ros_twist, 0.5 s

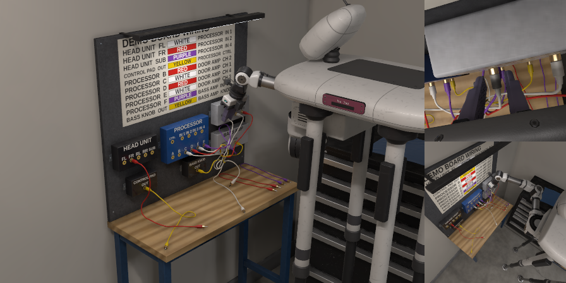R 794 -193 297, 40 1 -92, 1 -100 -1, 26. Camera -781 1483 1117, 65 -66 -38, -71 -71 0

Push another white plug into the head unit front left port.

twist: {linear: {x: -0.040, y: 0.006, z: 0.034}, angular: {x: 0.00, y: -0.01, z: 0.00}}
gripper: {position: 0.026}
